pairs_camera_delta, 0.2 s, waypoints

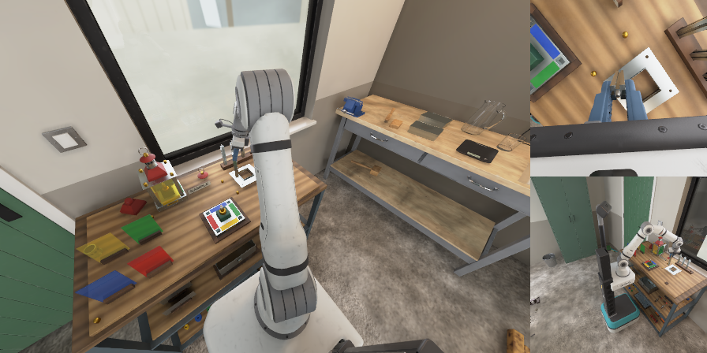R -139 -93 817, -26 70 67, -7 -70 71, 15. Base. Camera 707, 0 -72 -70

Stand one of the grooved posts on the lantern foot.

position x=-22 y=+73 z=-71 rotation rx=-0.6 ry=-17.8 rz=-17.9 grip=-15 | base forward=+0 left=+0 turn_left=+0.0
